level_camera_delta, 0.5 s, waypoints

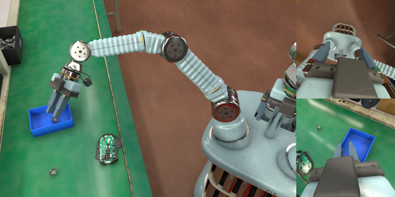R -326 764 658, -42 67 -61, -82 1 57, 22. L 343 622 493, 0 100 0, -85 0 53, 94. Camera 833, -1 73 68, 100 1 0

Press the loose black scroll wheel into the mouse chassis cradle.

R533494383498498502500 L500500500500500500500
